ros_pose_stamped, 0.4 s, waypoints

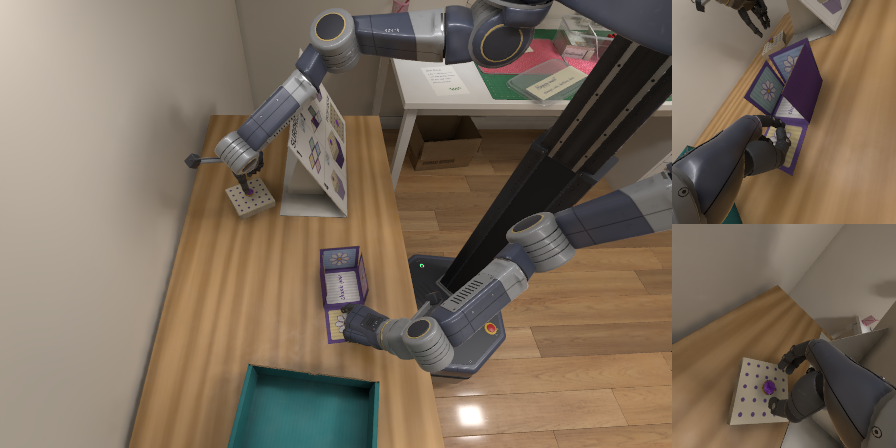R 477 -545 84, 0 0 -100, -51 -86 0, 44, tips 15 17 124, 24 76 125, 6 76 126, -10 40 66, -22 39 59. L 489 -53 8, 0 -3 -100, -21 98 -3, 0, tips 33 -78 95, 29 -110 122, 5 -41 64, -10 -38 59, -22 -38 54. Base. Camera 724 73 788, -40 -41 -82, -76 65 5
right_pose: {position: {x: 0.4773, y: -0.5449, z: 0.0844}, orientation: {x: -0.964, y: 0.266, z: 0.000, w: 0.001}}
right_gripper: {position: 0.0441}
right_thumb: {thumb_x: 0.0150, thumb_y: 0.0171, thumb_z: 0.1243}
right_index: {index_x: 0.0236, index_y: 0.0761, index_z: 0.1253}
right_middle: {middle_x: 0.0057, middle_y: 0.0764, middle_z: 0.1256}
right_ring: {ring_x: -0.0095, ring_y: 0.0400, ring_z: 0.0657}
right_little: {little_x: -0.0216, little_y: 0.0393, little_z: 0.0593}
left_pose: {position: {x: 0.4890, y: -0.0529, z: 0.0081}, orientation: {x: 0.106, y: -0.994, z: 0.014, w: 0.000}}
left_gripper: {position: 0.0000}
left_thumb: {thumb_x: 0.0331, thumb_y: -0.0777, thumb_z: 0.0948}
left_index: {index_x: 0.0288, index_y: -0.1101, index_z: 0.1217}
left_middle: {middle_x: 0.0054, middle_y: -0.0406, middle_z: 0.0641}
left_ring: {ring_x: -0.0098, ring_y: -0.0375, ring_z: 0.0586}
left_little: {little_x: -0.0219, little_y: -0.0376, little_z: 0.0543}
base: {forward: 0.0000, left: 0.0000, turn_left: 0.000}

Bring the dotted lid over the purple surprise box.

right_pose: {position: {x: 0.4767, y: -0.5454, z: 0.0702}, orientation: {x: -0.964, y: 0.265, z: 0.000, w: 0.000}}
right_gripper: {position: 0.0438}
right_thumb: {thumb_x: 0.0152, thumb_y: 0.0172, thumb_z: 0.1244}
right_index: {index_x: 0.0242, index_y: 0.0762, index_z: 0.1258}
right_middle: {middle_x: 0.0057, middle_y: 0.0765, middle_z: 0.1255}
right_ring: {ring_x: -0.0096, ring_y: 0.0402, ring_z: 0.0650}
right_little: {little_x: -0.0214, little_y: 0.0393, little_z: 0.0594}
left_pose: {position: {x: 0.4889, y: -0.0530, z: 0.0073}, orientation: {x: 0.106, y: -0.994, z: 0.012, w: 0.000}}
left_thumb: {thumb_x: 0.0333, thumb_y: -0.0778, thumb_z: 0.0949}
left_index: {index_x: 0.0288, index_y: -0.1103, index_z: 0.1208}
left_middle: {middle_x: 0.0056, middle_y: -0.0402, middle_z: 0.0646}
left_ring: {ring_x: -0.0097, ring_y: -0.0379, ring_z: 0.0590}
left_little: {little_x: -0.0217, little_y: -0.0377, little_z: 0.0542}
base: {forward: 0.0000, left: 0.0001, turn_left: 0.000}
